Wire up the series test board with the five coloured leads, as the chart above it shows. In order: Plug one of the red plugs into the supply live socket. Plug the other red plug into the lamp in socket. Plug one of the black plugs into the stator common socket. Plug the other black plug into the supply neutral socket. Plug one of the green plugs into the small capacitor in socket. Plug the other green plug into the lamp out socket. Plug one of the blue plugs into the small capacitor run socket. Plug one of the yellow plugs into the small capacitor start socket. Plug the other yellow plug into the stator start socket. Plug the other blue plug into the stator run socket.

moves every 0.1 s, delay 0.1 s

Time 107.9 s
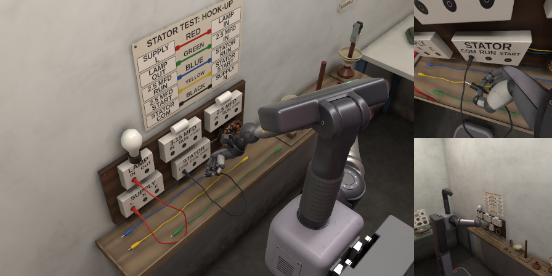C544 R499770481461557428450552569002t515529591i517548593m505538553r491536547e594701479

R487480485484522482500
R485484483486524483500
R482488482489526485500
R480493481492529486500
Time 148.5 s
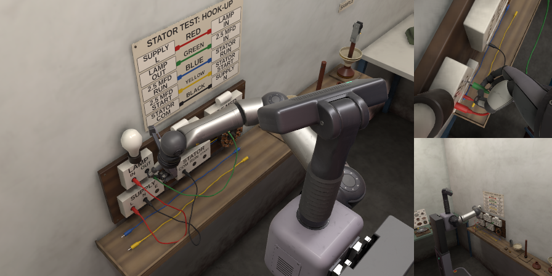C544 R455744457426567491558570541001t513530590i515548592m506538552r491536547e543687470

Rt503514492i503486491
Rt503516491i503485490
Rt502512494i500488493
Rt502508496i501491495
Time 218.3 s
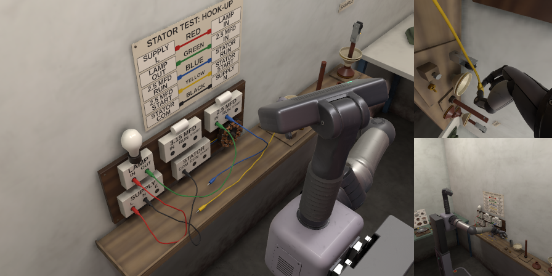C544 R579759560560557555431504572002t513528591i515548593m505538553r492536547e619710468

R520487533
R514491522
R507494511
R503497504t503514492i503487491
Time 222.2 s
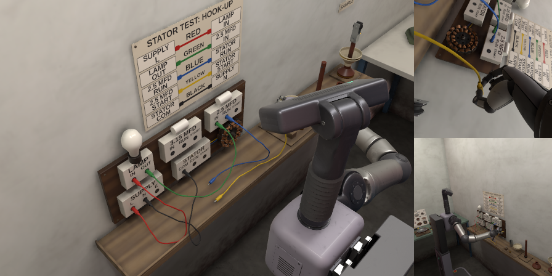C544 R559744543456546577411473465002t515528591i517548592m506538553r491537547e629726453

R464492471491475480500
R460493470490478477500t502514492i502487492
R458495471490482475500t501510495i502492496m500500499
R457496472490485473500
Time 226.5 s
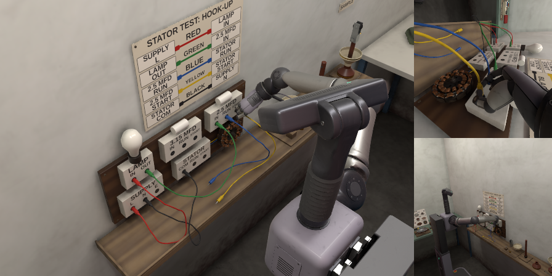C544 R526743530463580547430509429003t515528591i516548592m506538552r491537547e604688474

R497498501t500510495
R497498502t500512493i502490494
R497499502t500514492i502488493
Rt501515491i503487492
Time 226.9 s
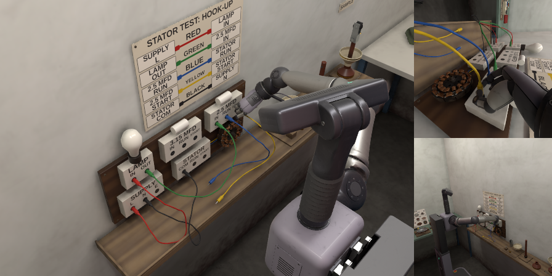C544 R526743530463580547430509429003t515528591i515548592m506538553r491537547e604688474

Rt501517491i503485491
Rt502518490i502484489
hold
hold
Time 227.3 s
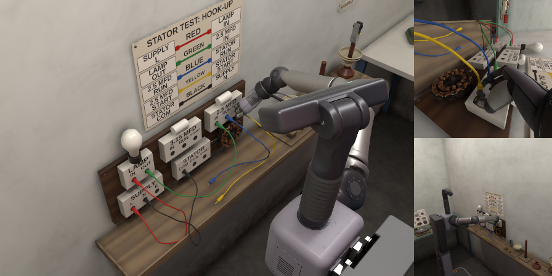C544 R526743531463580547430509429002t514528591i515548593m506538553r491537547e603688474

hold
hold
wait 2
R499500499502500502500t502515492i503486491
R499500499504500504500t501511495i502490494m500500499
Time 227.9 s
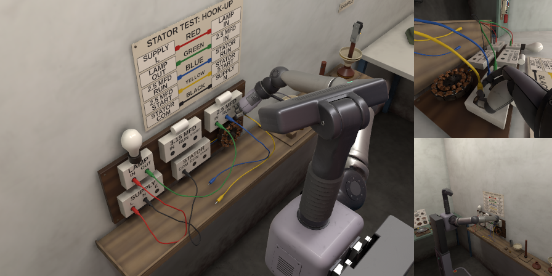C544 R526743531463580547430509429002t514528591i515548593m506538553r491537547e603688474

R499500499507500507500t501511494
R500500499509500509500t501510495
R500500499509500508500t501511494
R500499499507500507500t501510495
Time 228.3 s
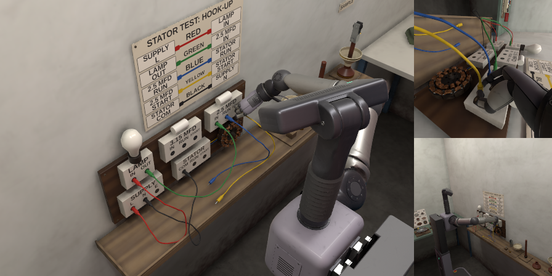C544 R526743531458574552429509430003t514528591i515548593m506538552r491537547e607690473

R499499499504500504500m500500501
Rt502511494
hold
Rt502513493i503488492
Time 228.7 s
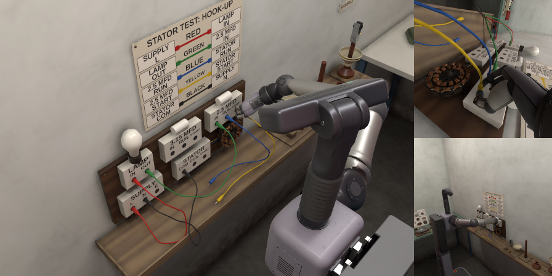C544 R525743531453568556429509431003t514528591i515548593m506538553r491537547e611693472

Rt502515492i503486491
Rt502517490i503484489
Rt503521487i505481486
R499499500t503520487i504481486
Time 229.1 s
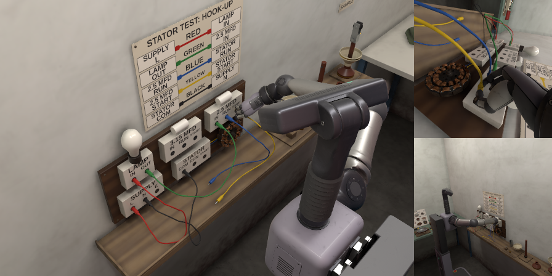C544 R525743531454568556428509431002t514528591i516548593m506538553r491537547e611693472

R499500501t502516491i503485490m500500499
R499500502t502515491
R499500503t502517490i503484489
Rt503519488i504482487
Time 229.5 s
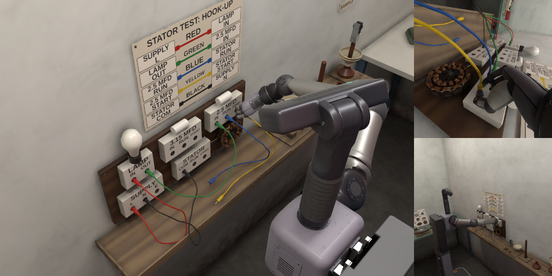C544 R525743531453568556429509430002t514528591i515548593m506538552r491537547e610693472

Rt503521486i505481485
Ri504480484m500500501
hold
hold
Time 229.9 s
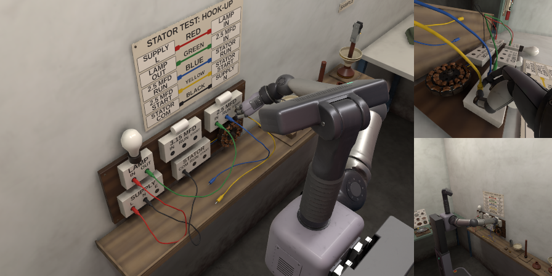C544 R526743531453568556429509430002t514529591i516548593m506538552r491537547e610693472

R498499502t505528478i506474476
R497499502t506529475i507473473
R496499503t506530474i507472472
R495500505
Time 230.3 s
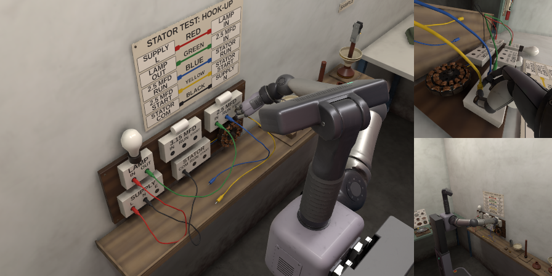C544 R526743531453568556429509430002t514529591i516548593m506538553r491537547e610693472

R494500507
R493500508t505528475i507471471
R493500509
hold
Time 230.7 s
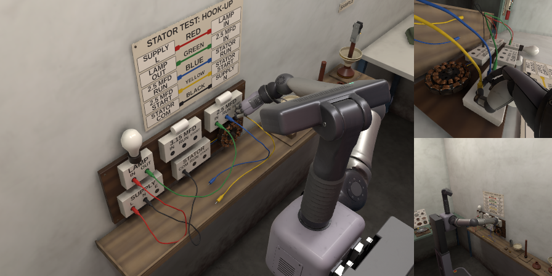C544 R525743532453568556429509430000t515531590i515550593m506538553r491537547e608692473

hold
R495501505t505526477
hold
hold
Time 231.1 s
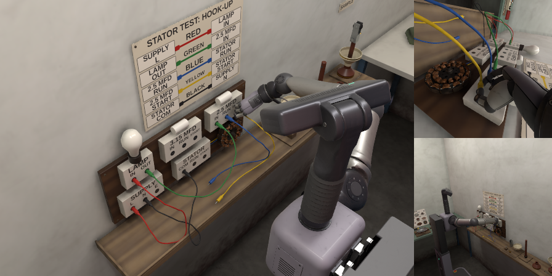C544 R525743533453568556429509430000t515532589i516551592m506538553r491537547e608692473

hold
R499501501t501515490i503481488
R501499498t500500501i500499500
Rt500499500i500502500
R501499498t500497500i499503500
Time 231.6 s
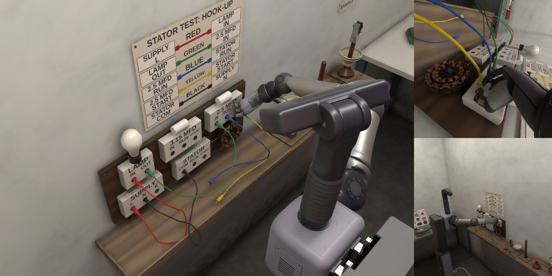C544 R525742533453568556429509430001t515531590i516550592m506538553r491537547e609692473

Rt500496499i499505500
Rt500491501i499507500m500499502r500499502
Rt499492501i499504500m500499505r501498505
Ri500502499r501498505
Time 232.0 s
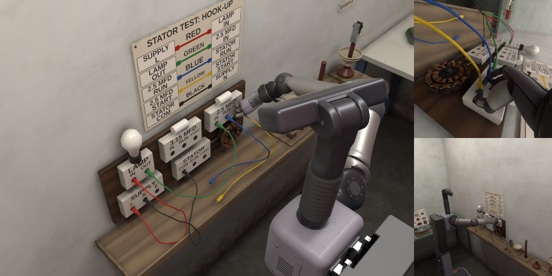C544 R525742533453568556429509431007t515527589i515556592m506538553r491536547e609692473

Rt499498500m500500505r501498506
Rm500500505r500499504
hold
Rr500500502
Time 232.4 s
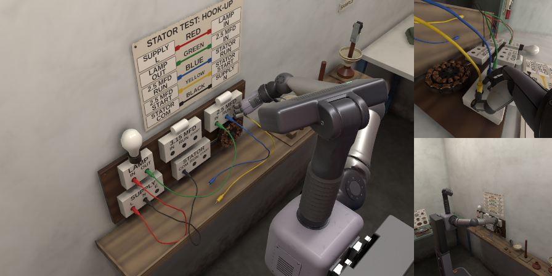C544 R525743533454568556429509431013t514522590i515557591m506537560r492534554e609692473

R500498498t500502499i500497499r500500501
R500495497t501511496i501490496m500500499r500500499
R505490492t500505499i500496499m500499500r499500500
R512483484t501512496i502490496m500499498r500500498
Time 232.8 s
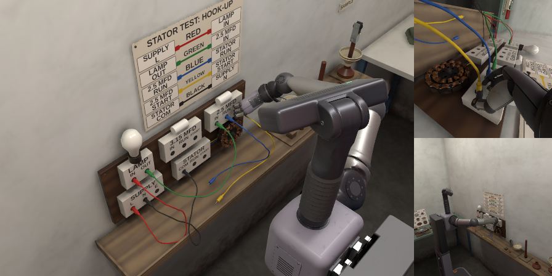C544 R525741532454568556428509431003t515528588i515551589m506537561r492534555e610692472

R520480472497501500500t500495502i499505502m500500501r500500501
R525481458491504502500
R525487449483509502500e540560472
R522495445476513503500
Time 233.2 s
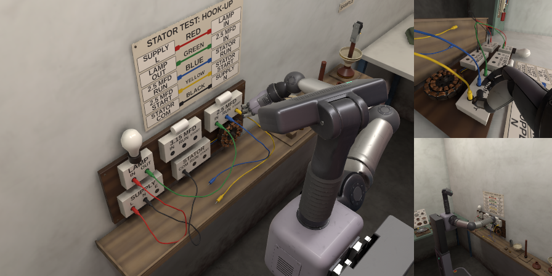C544 R533735520454572552426501433009t515525590i515555591m506537562r492534555e623705465

R518503449471516502500
R512511454468518501500
R505517460467518500500
R501522465467519500500
